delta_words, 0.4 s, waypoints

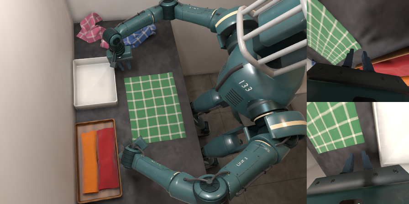R -76 994 641, 24 97 -7, -97 23 -11, 24. L -19 997 254, 4 90 43, -75 31 -58, 25. Camera 1063, 5 91 42, 100 -6 0

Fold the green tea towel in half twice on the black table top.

R right 10 up 7 away 1 tipaway 1 cw 5 tipleft 2 L right 1 up 10 away 2 tipnear 5 cw 8 tipleft 4
